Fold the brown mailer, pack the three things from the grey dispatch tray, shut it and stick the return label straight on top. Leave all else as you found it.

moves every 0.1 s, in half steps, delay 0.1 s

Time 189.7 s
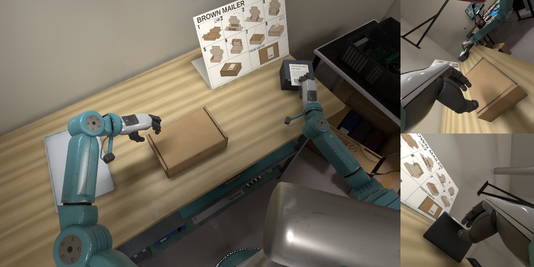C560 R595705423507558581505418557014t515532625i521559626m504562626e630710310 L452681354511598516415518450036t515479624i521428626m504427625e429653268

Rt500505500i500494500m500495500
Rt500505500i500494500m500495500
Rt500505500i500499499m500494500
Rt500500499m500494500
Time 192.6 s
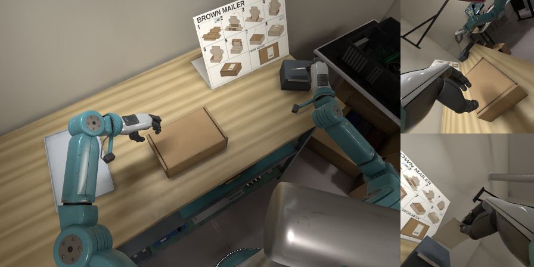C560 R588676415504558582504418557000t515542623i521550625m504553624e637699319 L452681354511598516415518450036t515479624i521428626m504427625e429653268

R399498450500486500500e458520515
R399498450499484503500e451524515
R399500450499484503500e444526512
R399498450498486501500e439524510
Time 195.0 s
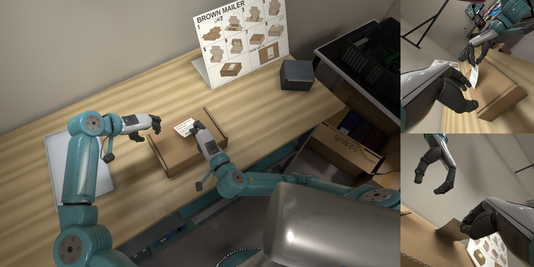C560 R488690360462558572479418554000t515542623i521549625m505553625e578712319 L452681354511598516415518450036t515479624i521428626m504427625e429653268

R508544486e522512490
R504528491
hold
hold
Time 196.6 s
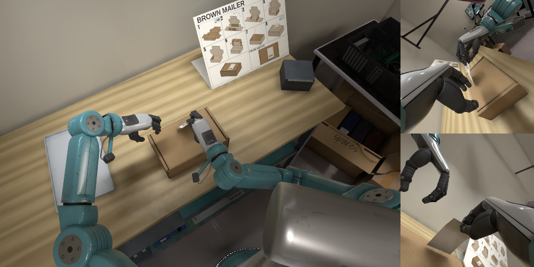C560 R486679364462558572479418554000t515542623i521549625m505554625e573708323 L452681354511598516415518450036t515479624i521428626m504427625e429653268

R507470492
R503480494501500502500
hold
R500500500
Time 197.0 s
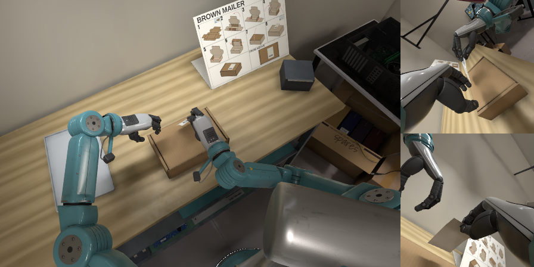C560 R486674363462557573480418554000t515542623i521549625m505554625e571707323 L452681354511598516415518450036t515479624i521428626m504427625e429653268

hold
Rt509532482i496469480
R503506501499504503500
R505514504497512506500
R503520505495514507500
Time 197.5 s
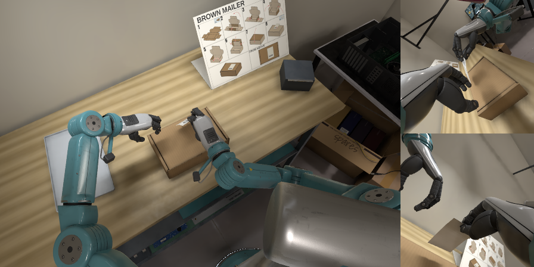C560 R487675363463557573482418555000t515542623i521549625m505554625e571707323 L452681354511598516415518450036t515479624i521428626m504427625e429653268

R500526504e500506493
R499528503e511506498
R501524502
R500518500
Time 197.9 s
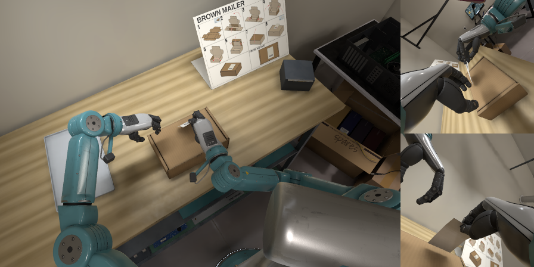C560 R487680364465558574487419557000t515542623i521549625m505554625e571709321 L452681354511598516415518450036t515479624i521428626m504427625e429653268

R500516500
R505520493
R511530482
R514538476
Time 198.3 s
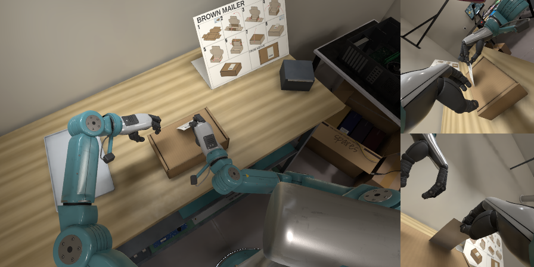C560 R488684363465558574487419557000t515542623i521549625m505554625e573710319 L452681354511598516415518450036t515479624i521428626m504427625e429653268

R514544476
R511548480e525514483
R509548483500502500500e522512487
R506536490t510531482
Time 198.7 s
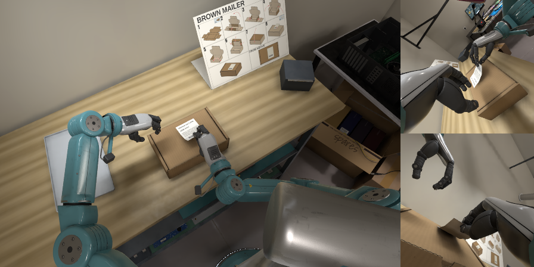C560 R490693358465557574487419557000t515542623i521549625m505554625e578714315 L452681354511598516415518450036t515479624i521428626m504427625e429653268

R502516496
R500504500
hold
hold
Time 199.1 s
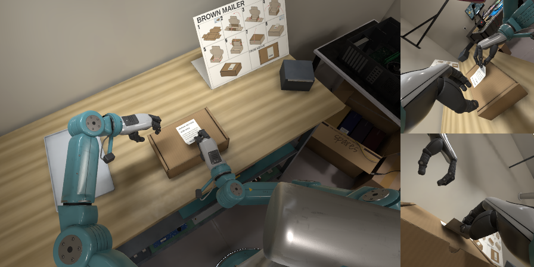C560 R491697357465557574487419557000t515542623i521549625m505554625e580715314 L452681354511598516415518450036t515479624i521428626m504427625e429653268

R500500500t508524489i497475486m500493497 L537514527495500503500
Rt503509497i499491496m500497499 L573528555489502509500
Rt500499500i500501500m500501500 L594534570487504510500
Rt500499500i500501500m500501500 L588532567487502510500
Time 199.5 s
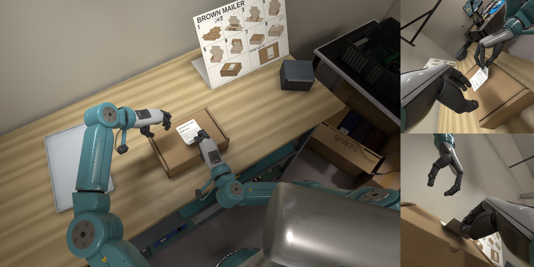C560 R491697357465558574487419557000t515541623i522550625m505554626e580715314 L462685361508599511414512450036t515479624i521428626m504427625e435652275

Rt500498500i500502500m500502500 L570528552491500508500
Rt500498500i500502500m500503500 L553520539494500506500
Rt500494500i500508500m500506500 L542518533496500505500
Rt500488501i500513500m500509500 L540520532494502506500
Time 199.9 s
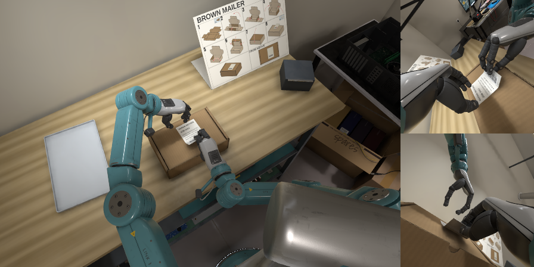C560 R491697357465557574487419557001t515539623i522552625m505557626e580715314 L475690371504600504413505450036t515479624i521428626m504427625e452650289

Rt501486501m499507500 L532534523e607484542
Rt501488501 L524552509497500502500e570506522
Rt501492500 L510552501e525520507
L503538501
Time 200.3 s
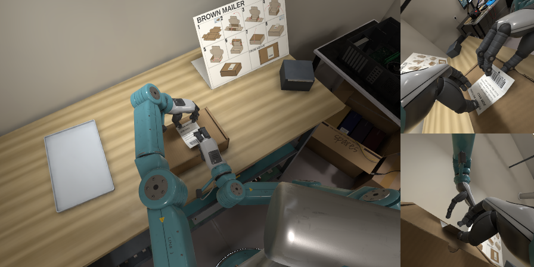C560 R491697357465557574487419557024t514525624i522564625m504564626e580715314 L481699375502600500413502451036t515479624i521428626m504427625e471649297

L501518502
Rt502500500 L500514500
R502500496t502501501 Lt501500500
R506498490t502502501
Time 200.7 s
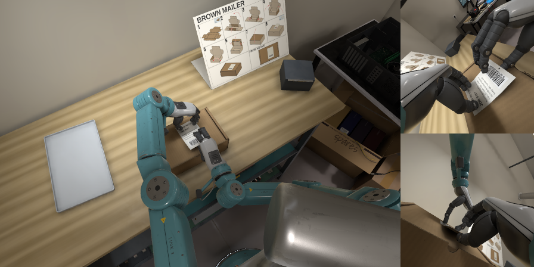C560 R491697357465557574487419557027t515522624i522565625m504565626e580715314 L481701375501600501413501451037t514479624i521428626m504427625e472651297

R507496484t502503501 L500514500i500499499
R510492481t501503500
R512490477t500502500
R514492476t499502499
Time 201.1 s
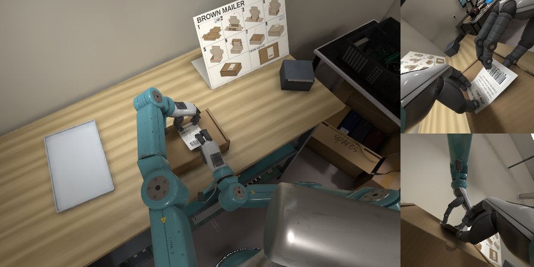C560 R493696354465557574487419557023t518526625i522565625m504565626e581716313 L481701375501600500413501451036t518479624i521427625m504427625e472651297

R514494473t497501499 Lt496501501
R514498473t497501499 Lt495502501i500500501
R509500483t499501500 Lt495502501
R503502494 Lt495503500
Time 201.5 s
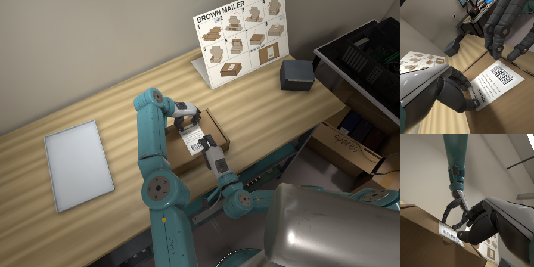C560 R496695349465557574487419557022t515528624i522565625m504565626e582717310 L482701375501600500413501451035t518477624i521427625m504427625e473651297

R501500502500502500500t500501500 Lt494503500
hold
Lt493503500
Lt493504500i500500499
hold
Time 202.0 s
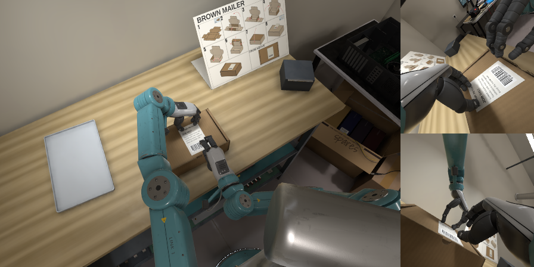C560 R496695348466557574488419557021t515529624i522565625m504565626e582718309 L482701375501600500413501451036t517478624i521427625m504427625e473651297

R498502504 Lt493504500
hold
Lt493504501i500500501
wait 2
Lt493504500
R508496507t500496500i499504500m500504500 L494510501e484508496
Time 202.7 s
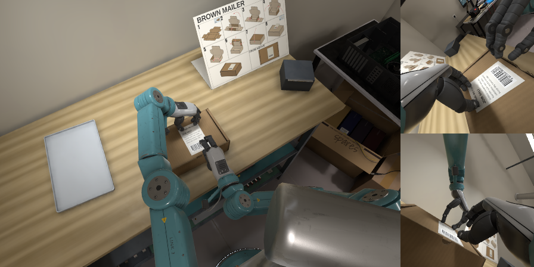C560 R496695349466557574488419557021t515529624i522565625m504565626e582718310 L482701375501600500413501451036t516478625i521427626m504427625e473651297

R535476521495496499500t500490500i499510500m500510500e528496525 L494496501t492505500e471504494
R556462532491494496500t500488500i500512500m500513500e542490536 L496486500502502499500
R552464530493496495500 L506484490t499502500
R536474523495498496500t500495500 L514492476502504499500t505498500
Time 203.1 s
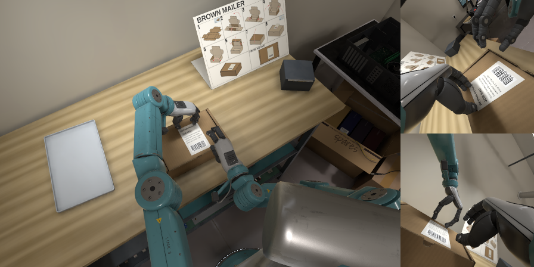C560 R504690353465561571485421560041t515519624i521575625m504575626e587717314 L481699375501600500413501451040t509483625i521427626m504427625e469651296

R525480520496498498500 L515502466t506497500
R526482522496498498500 L518502467499504498500t505497500
R530480524494498497500 L516502468499506498500
R538470542491496496500e525478539 L510512478
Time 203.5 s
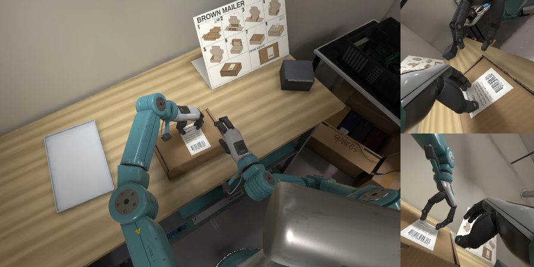C560 R510685358465564569482424562046t515516624i521577625m504578626e592715318 L485699368501600501411501454038t514480625i521427626m504427625e454653290

R548460562489494493500e535466556 L504522491
R554454573488492491500e540458560 L502518499
R551456568486492492500e537458552 L501506502
R531472542e524472533 L500498500
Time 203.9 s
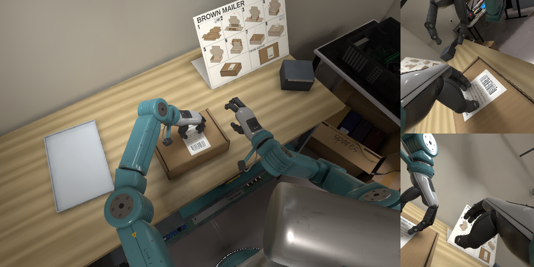C560 R520677370465571561475430567047t515516624i521577625m504578626e598709328 L486701366501600501411502455038t515480625i521427626m504427625e451655288

L501488497500500500500
L510486478
L520492458e456494472
L517512465
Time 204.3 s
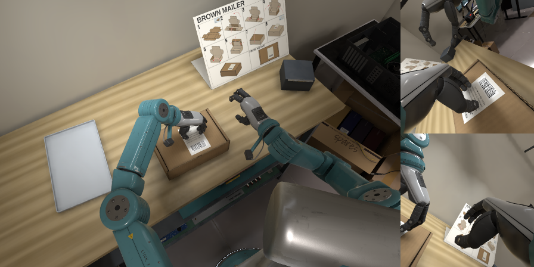C560 R523675374465573559473432568047t515516624i521577625m504578626e601705332 L487700363501600501411501455037t515479625i521427626m504427625e449655287

L507522484
R501502502 L502520499
L498506501
L498498501
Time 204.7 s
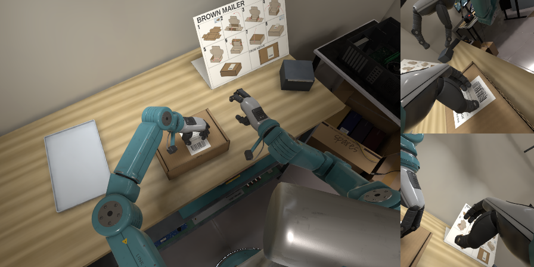C560 R523675374465573559473432568047t515516624i521577625m504578626e601705332 L489702360501600501411501454037t516480625i521427626m504427625e445655284

L501488497
L512486477
L522494457
L517510465
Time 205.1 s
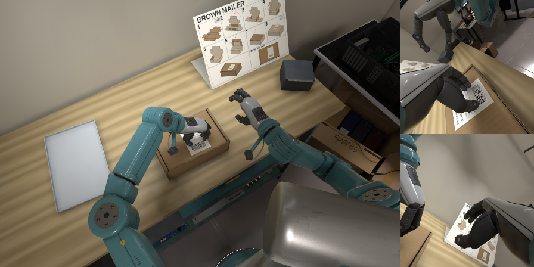C560 R523675374465573559473432568047t515516624i521577625m504578626e601705332 L491700357501600501411501455037t515479625i521427626m504427625e443655283

L505522485
L500518500
R500500500 L498502501
L489474497
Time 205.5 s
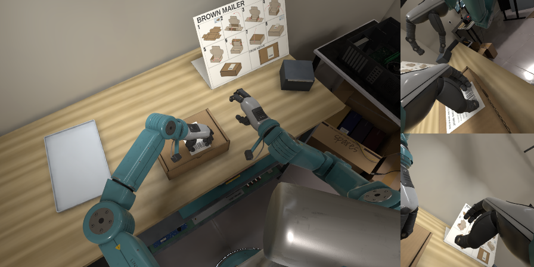C560 R523675374465573559474432568047t515516624i521577625m504578626e601705332 L492702354501600501411501454037t516479625i521427626m504427625e440656280

L477442492502500496500e480470486
L452438481505498493500e463474468
L428456472504498491500e452488454
L415468469505498488500
